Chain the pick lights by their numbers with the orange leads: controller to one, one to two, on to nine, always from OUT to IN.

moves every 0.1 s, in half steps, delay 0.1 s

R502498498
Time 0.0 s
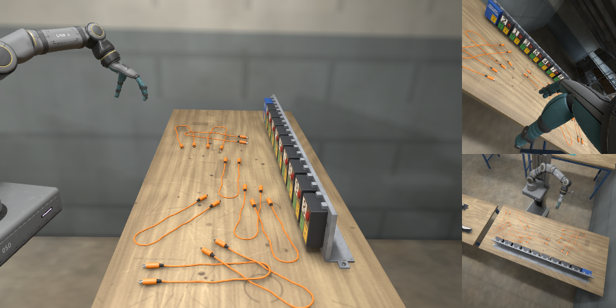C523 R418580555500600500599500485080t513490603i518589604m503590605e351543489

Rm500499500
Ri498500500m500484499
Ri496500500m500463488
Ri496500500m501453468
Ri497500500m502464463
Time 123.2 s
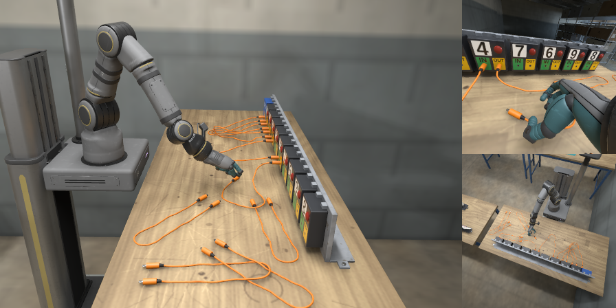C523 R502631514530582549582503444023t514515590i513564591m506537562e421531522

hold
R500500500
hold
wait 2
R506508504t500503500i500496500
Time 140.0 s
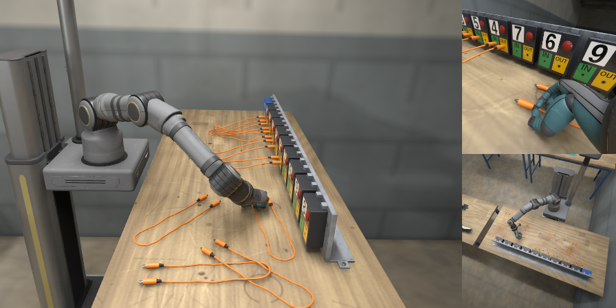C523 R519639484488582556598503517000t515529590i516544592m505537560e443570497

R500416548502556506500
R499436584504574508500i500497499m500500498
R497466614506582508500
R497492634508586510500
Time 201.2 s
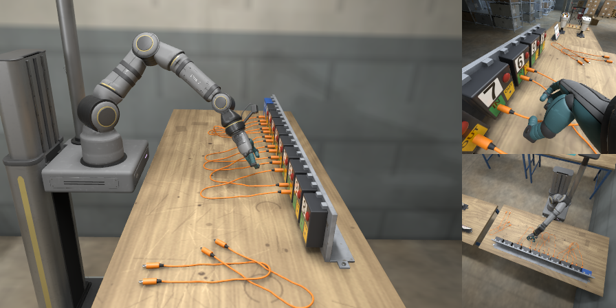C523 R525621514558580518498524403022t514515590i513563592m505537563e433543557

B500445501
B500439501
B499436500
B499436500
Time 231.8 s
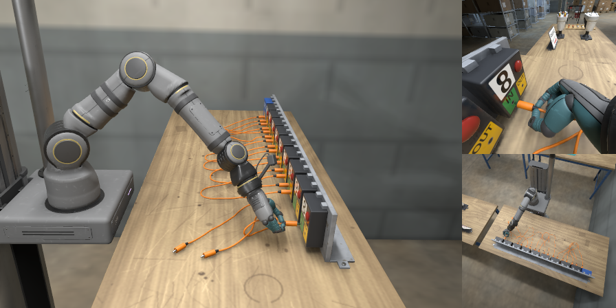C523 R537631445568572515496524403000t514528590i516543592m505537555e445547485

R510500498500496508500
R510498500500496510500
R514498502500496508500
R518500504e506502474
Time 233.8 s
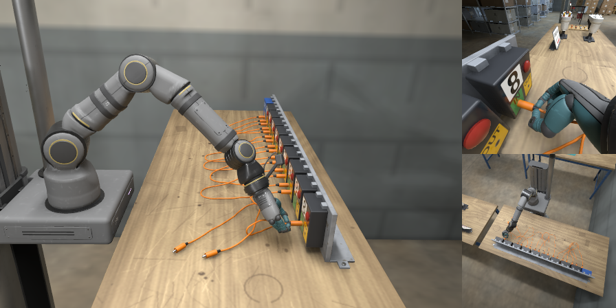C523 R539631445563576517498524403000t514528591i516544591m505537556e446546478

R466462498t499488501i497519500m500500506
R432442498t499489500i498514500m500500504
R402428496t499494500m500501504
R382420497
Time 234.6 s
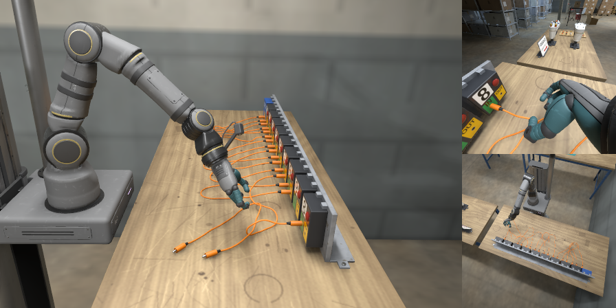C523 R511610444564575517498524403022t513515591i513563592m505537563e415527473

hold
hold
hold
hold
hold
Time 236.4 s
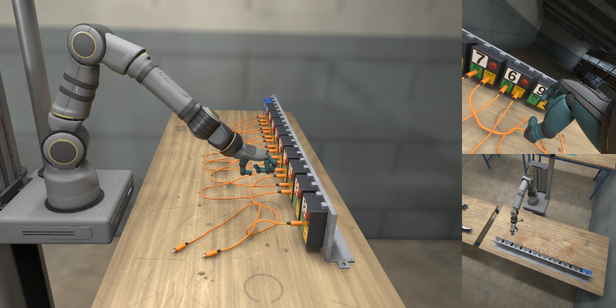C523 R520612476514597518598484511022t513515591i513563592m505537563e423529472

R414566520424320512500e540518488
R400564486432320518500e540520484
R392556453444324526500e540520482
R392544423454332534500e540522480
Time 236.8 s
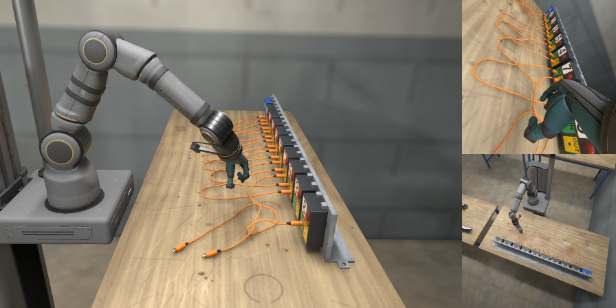C523 R503624475505598482533516593022t513515591i513563592m505537563e430532470

R396526403464344542500e536522478
R407508388472358546500e532522478
R419492384478376550500e528522478
R433478388484396552500e526520480
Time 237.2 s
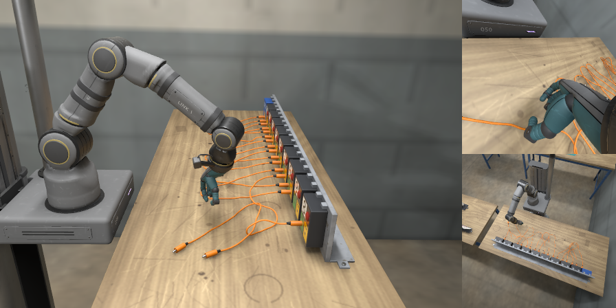C523 R486627457504594467444530577022t513515591i513563592m505537563e435536466

R448470398488414552500e522518482
R460468412492432548500e520516484
R472470430494448540500e516514486
R480474448496464530500
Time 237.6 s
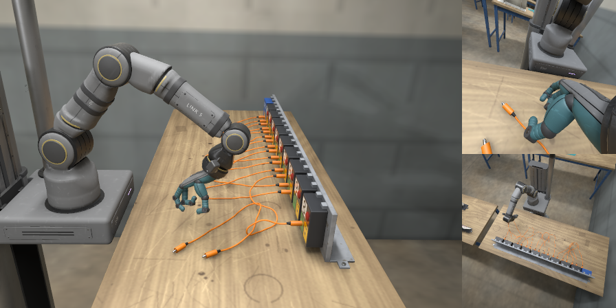C523 R477621441494592461410511541022t513515591i513563592m505537563e438539462

R488482468496478520500
hold
hold
R500498498
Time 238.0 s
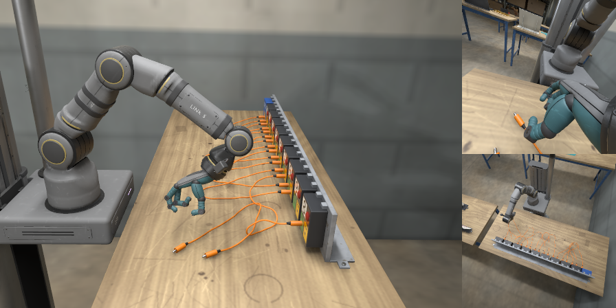C523 R476619437489591459405503532022t513515591i513563592m505537563e439539462

hold
hold
R502526500t500499500i500502500
R502552500
R502568500t500499500i500501500
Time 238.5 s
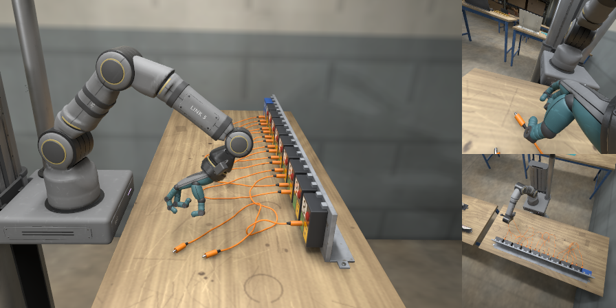C523 R476623436489590459405504532023t513515591i513565592m505537563e441541462

R500564500
R500542500
R500520500
hold
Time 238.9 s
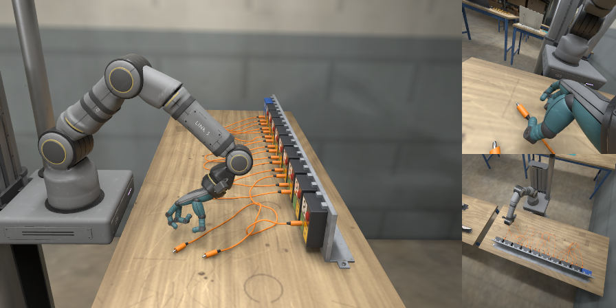C523 R476631437489590459405503532024t513514591i513565592m505537563e444544461

hold
hold
R502506498502504500500t501505500i501495500
R504514496502508500500
R506524494502512500500i501495500
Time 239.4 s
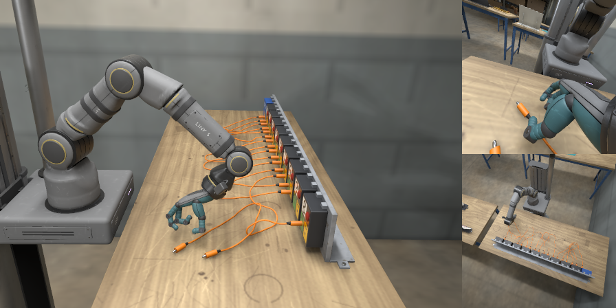C523 R476633436489591460406503534019t514517591i514561592m505537563e445545460

R506530492500514500500i500495500
R506534492500514500500i500495500
R506534494500512500500t500502500i500495500
R504530496t500503500i501495500
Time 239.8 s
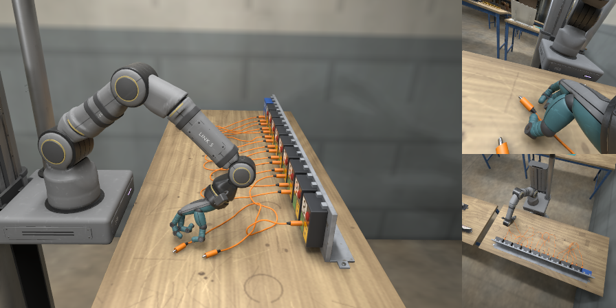C523 R477638435485591461409503542014t514520591i514556592m505537563e448549458

R502522498t500504500i500495500
R500514498t501504500i501495500
Rt501504500i501495500
Ri500495500
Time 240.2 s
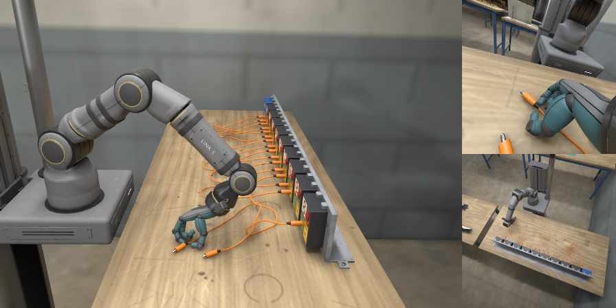C523 R477641435485591461410503543007t515524591i515550591m505537563e450551458

Rt500503500i500495501
Rt499503500i500496501
Rt499503500i500496500
Rt499504500i500496500
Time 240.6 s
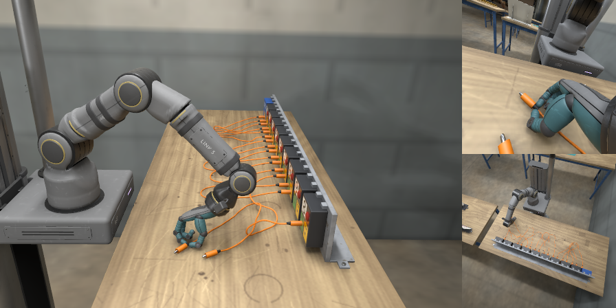C523 R477641435485591461410503543001t515527591i516545592m505537563e450551458

Rt500500499i500499500
R500504500t500503499i501497499m500500499
R500502500t500504498i501496498m500500497
R500488500
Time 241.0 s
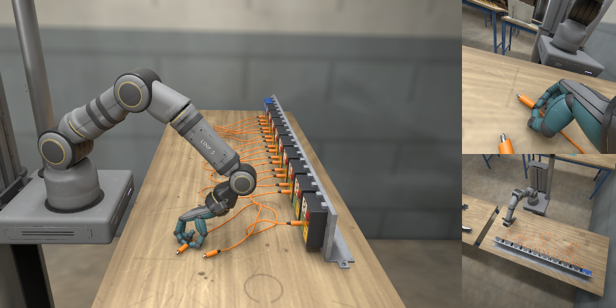C523 R477641435485591461410503543000t515528590i516544591m505537561e450551458

R500468498m500500497
R500444500t500503499m500500497
R500430500i500498499
R500434500m500500498
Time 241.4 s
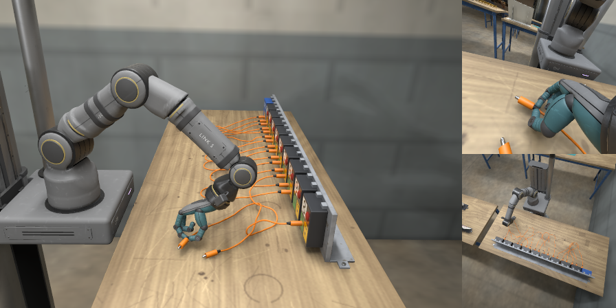C523 R477633435485591461410503543000t515528590i516544591m505537558e446547459

R500448498
R500470498
hold
hold
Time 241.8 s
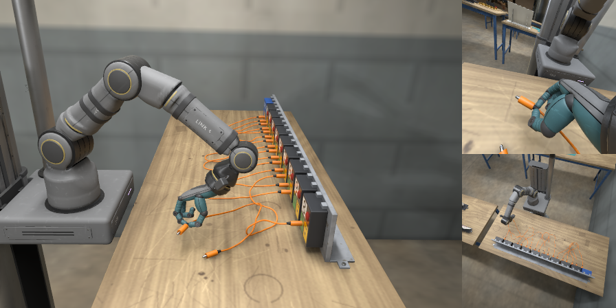C523 R477626435485591461410503543000t515528590i516544591m506537557e444544459

hold
R506506480500490500500
R514514458500478500500
R524524434500466500500
R530528418498458500500
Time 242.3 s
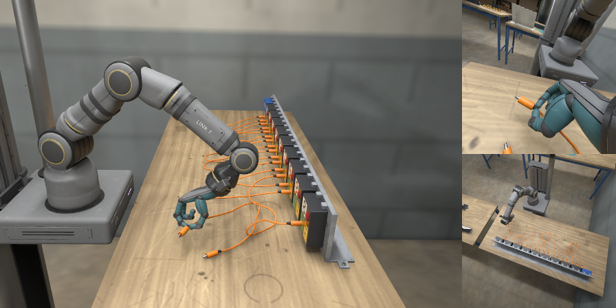C523 R479628431488591460406503535000t515528590i516544591m506537557e446546458

R532532410498454500500
R532534408498452500500e508524460
R530536412498452500500e496528430
R528536422500458498500i500497499e486530412
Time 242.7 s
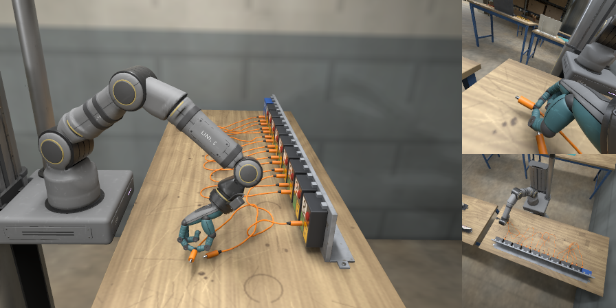C523 R485634415499591458400503508000t515528590i516544592m506537557e448551451

R520536446500470498500t500504499e488528430
R512532472500482498500i501496498m500500499e496520462
R504522492
Ri501497498
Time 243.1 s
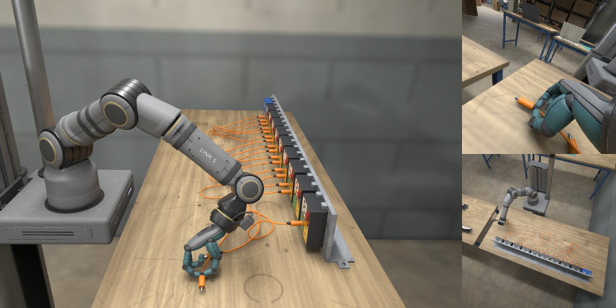C523 R488640406507591458400503491000t514528590i516544592m506537556e447556442

R500504500
Rm500500501
hold
Rt500503499
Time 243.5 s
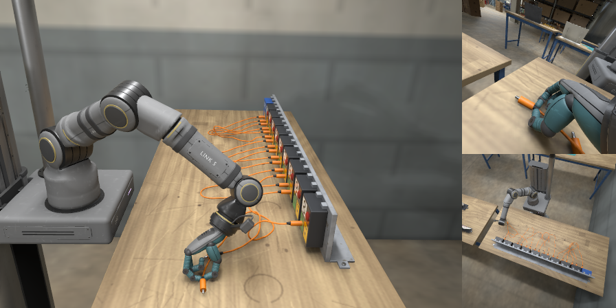C523 R488641406507590458401503490000t514529590i516544592m506537557e447556442

R500498500t500499500i499503500m500500502
R500494500t499492501i498513501m500500504
R500478500t499487500i498519500m500500505
R500456500i498516500e480484490
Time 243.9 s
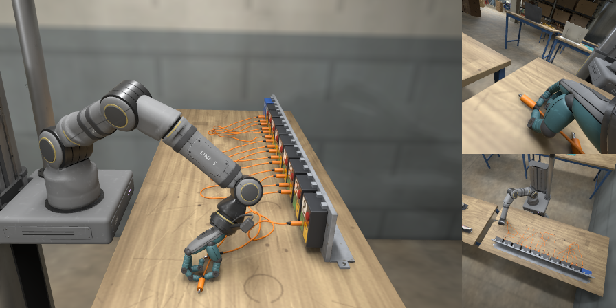C523 R488640406507591458401503490011t514522591i515555592m506537560e446555442

R500424500t500493500i499509499e466476476
R500398498t500497500e454476464
R500382498e450480458
R500382498e454492454
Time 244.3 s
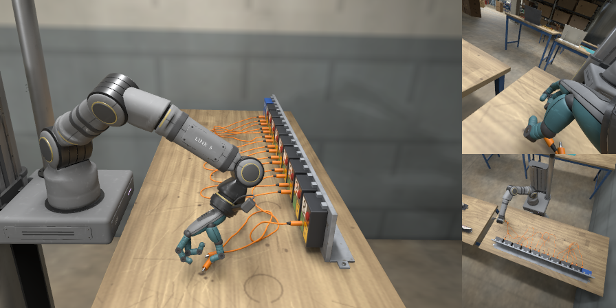C523 R488624406507591458401504490022t514515591i514563592m506537562e439551437

R500400498e464502460
R500428498e478508468
R500460500e488508482
hold
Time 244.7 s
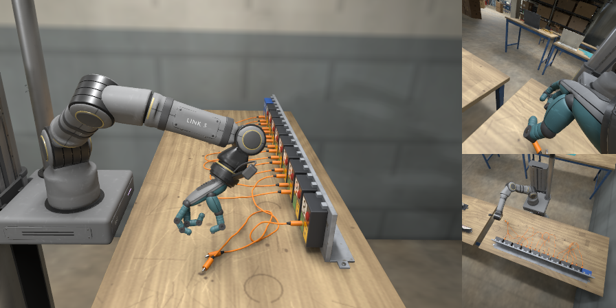C523 R488609406507591458401504490022t514515591i514564591m506537562e434551431

R500496500
hold
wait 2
R500502500498502498500
R500502502494506498500
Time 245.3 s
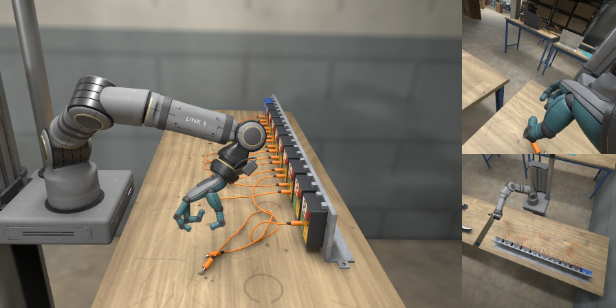C523 R488609406507590458400504491022t514515591i514564591m506537562e434552431

R500504502490510496500
R500506504488516494500
R498508504484520492500
R496510504480524490500
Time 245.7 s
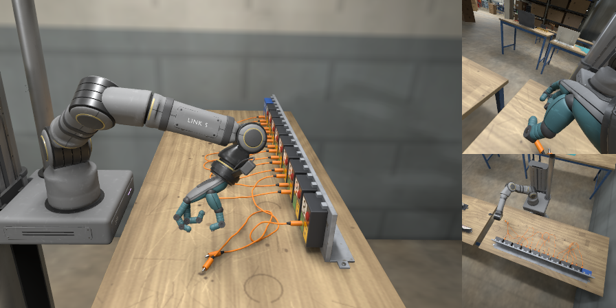C523 R488610406506587451400507499022t514515591i514564591m506537562e435552431

R496512506474528488500e512496516
R494512506470534486500e516496520
R494512508466538484500e518496522
R492512508462542482500e518500520
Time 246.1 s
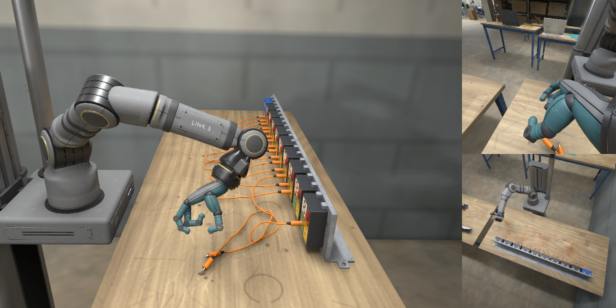C523 R487612407502576435403516516022t514515591i514564591m506537562e438551434

R488512510456546480500e518498522
R486512510452550476500e518498524
R484510512448552472500e518498526
R482510514444556470500e516498528
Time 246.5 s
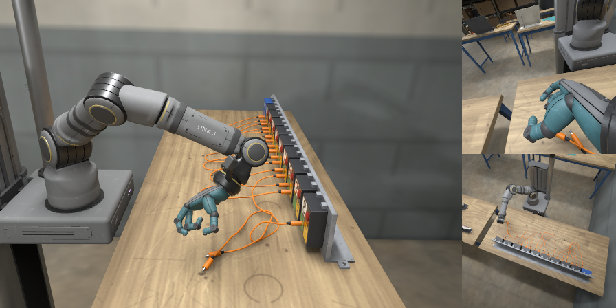C523 R484613408489556418415537536022t514515591i514564591m506537562e441551438

R480510516438558466500e518498530
R478508518434562464500e518498532
R478506518430562460500e516496534
R478506520428564456500e516496536
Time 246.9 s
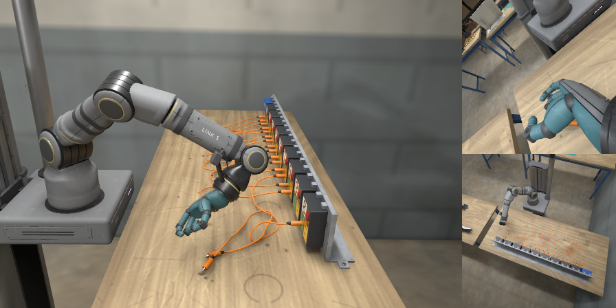C523 R480614411465525410441569542022t514515591i514564591m506537562e444551444

R478506520424566452500e514494538
R478508522420568450500e512494538
R478508522418568446500e512494538
R482508522416568442500e508492540
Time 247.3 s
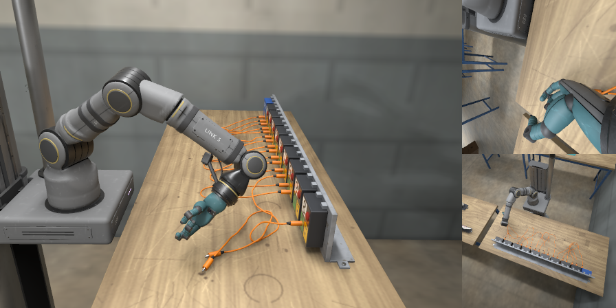C523 R474615415434499425480597517022t514515591i514564591m506537562e446550451

R486506520414570440500e506492540
R490508520414570436500e506492542
R494508516414570434500e504492542
R498508512412570432500e500490542
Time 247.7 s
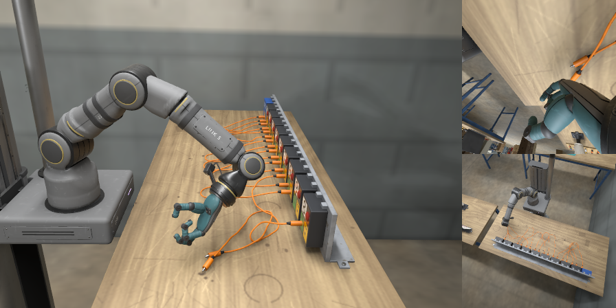C523 R471616420408500461514593465022t514515591i514564591m506537562e448548458

R504506508412570430500e498490540
R508504504414568428500e496490540
R514502500416568426500e494490540
R516498496418568424500e492490538
